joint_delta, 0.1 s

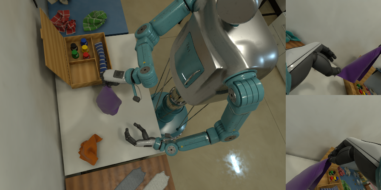R joints 55 -10 -64 86 -17 -115 76, 504 25 442, 33 -17 -93, 82 -43 37, 0, tips 14 41 125, 22 50 125, 4 47 124. L joints -13 18 0 87 -52 33 151, 412 207 250, 38 -92 -9, -92 -38 0, 34, tips 15 -22 124, 21 -71 125, 4 -71 125. Torso joints 507. Base. Camera 531 404 1275, -20 -33 -92, -96 23 12

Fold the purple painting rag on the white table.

Rt503522491i497485494m501495498 L500500500500500500500499t500500500i500500500m500500500 B500500500
